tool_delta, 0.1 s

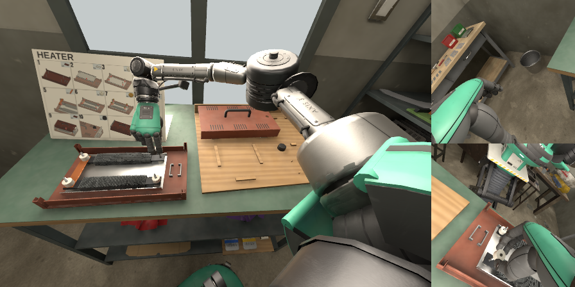R -151 364 343, 0 100 1, 11 1 -99, 14, tips 15 33 124, 24 61 125, 6 61 125, -11 43 56, -22 42 51. L -525 282 -75, 0 100 -1, 92 -1 -40, 96, tips 15 12 123, 21 -106 124, 4 -106 125, -13 -107 122, -28 -104 102. Base. Head -35 37. Camera 448, 6 70 72, 100 -9 0

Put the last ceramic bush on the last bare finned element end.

R500499500500500500486t500508498i499497499m500496498r500500500l500500500 L500500500 B500500500
